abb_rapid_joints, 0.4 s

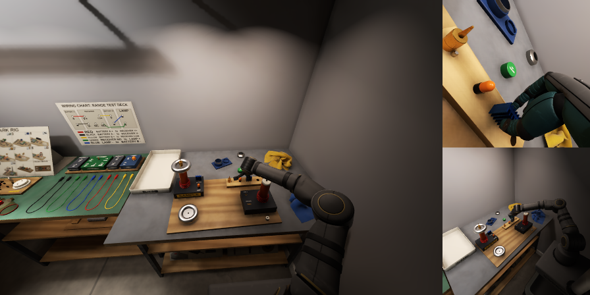R joints 49 64 75 92 -104 58 45, 612 -37 904, 1 -30 -95, 100 4 0, 7, tips 13 26 104, 13 53 105, 5 36 62. Torso joints 522. Base. Head -3 34. Camera 28 153 1512, 82 -5 -56, -6 -100 0
MoveAbsJ [48.6,64.3,75.4,92.2,-103.5,57.8,45.3], vmax, fine, tool0;
g_MoveTo 6.6;
Set_thumb [12.6,25.6,104.3];
Set_index [12.7,53.3,105.2];
Set_middle [5.0,36.4,62.4];
Set_torso [521.7];
Set_base [0.0,0.0,0.0];
Set_head [-3.4,34.3];

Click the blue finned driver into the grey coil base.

g_MoveTo 0.0;
Set_thumb [13.7,35.2,102.0];
Set_index [14.3,43.7,103.0];
Set_middle [5.0,36.4,59.9];
Set_base [0.1,-0.3,0.0];
Set_head [-3.5,34.3];
